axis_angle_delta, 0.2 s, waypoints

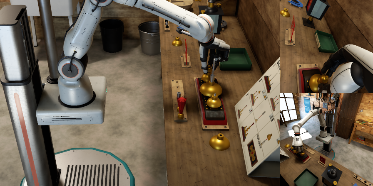R 668 74 127, 1 -1 -100, 66 75 0, 30, tips 22 41 177, 33 92 178, 9 92 178, -14 57 94, -30 55 84. Base. Camera 325 -1452 1040, 1 82 -57, 100 -2 -1

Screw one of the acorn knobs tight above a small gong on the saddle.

position: 0.1 0.0 -0.1; rotation: 0.01 0.02 1.00 20.3; gripper: 3.0; thumb: 0.0 0.0 0.0; index: 0.0 0.0 0.0; middle: 0.0 0.0 0.0; ring: 0.0 0.0 0.0; little: 0.0 0.0 -0.1
base: 0.0 0.0 0.0
